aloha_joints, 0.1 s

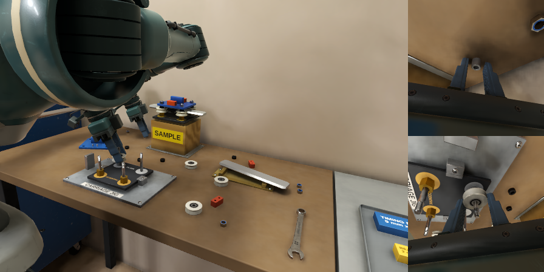R joints 90 -5 -113 100 -100 89 -13, 345 19 54, 20 -33 -92, 86 50 1, 38. L joints 73 22 -88 46 -83 58 -40, 644 147 17, 19 -34 -92, 86 50 0, 27. Torso joints 415. Base. Camera -208 -482 365, 87 38 -32, 41 -91 6
[1.275, 0.376, -1.537, 0.807, -1.455, 1.007, -0.704, 0.24, 1.571, -0.087, -1.972, 1.738, -1.748, 1.560, -0.235, 0.35, 0.415, 0.000, 0.000, 0.000]

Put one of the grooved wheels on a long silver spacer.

[1.275, 0.376, -1.537, 0.807, -1.455, 1.007, -0.704, 0.00, 1.571, -0.086, -1.972, 1.738, -1.748, 1.560, -0.235, 0.49, 0.415, 0.000, 0.000, 0.000]
